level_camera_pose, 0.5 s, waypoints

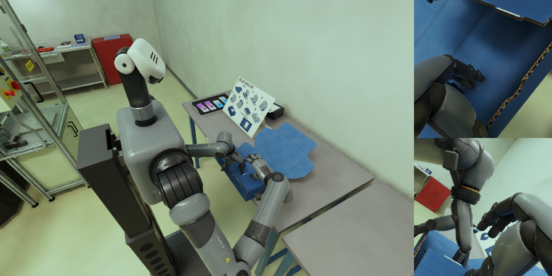R 174 717 614, -24 73 63, -25 -68 69, 59, tips 16 10 124, 27 85 125, 6 85 125, -16 85 121. L 98 821 692, -30 95 -4, -95 -30 -13, 96, tips 17 9 122, 29 -106 123, 6 -107 124, -18 -107 121. Base. Camera 1737, -3 64 77, 100 5 0
R544679404476573563475432569059t500500500i500500500m500500500r500500500 L525705423470595496405470487096t500500500i500500500m500500500r500500500 B500500500

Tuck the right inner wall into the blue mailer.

R545678402477572566476431568059t501499500r500501500 L525707423469595495406468488096t500499501i500501500m500496500
